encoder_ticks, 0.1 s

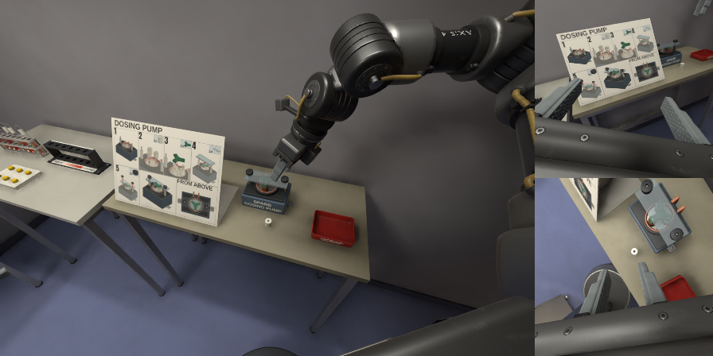R joints 118 36 -100 122 -64 10 -37, 490 -143 1123, 21 31 -93, 63 -77 -11, 38. L joints 12 101 -58 106 33 40 -119, 446 468 1083, 63 -76 -15, -76 -56 -34, 110. Torso joints 767. Head -14 44. Camera 130 -20 1467, 70 -17 -70, -24 -97 0
3387,2456,906,3437,1318,2166,1625,38,2189,3194,1393,3258,2425,2507,692,110,767,1889,2550

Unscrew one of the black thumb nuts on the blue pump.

3365,2412,864,3324,1271,2192,1620,38,2190,3194,1393,3258,2425,2507,692,110,767,1890,2550
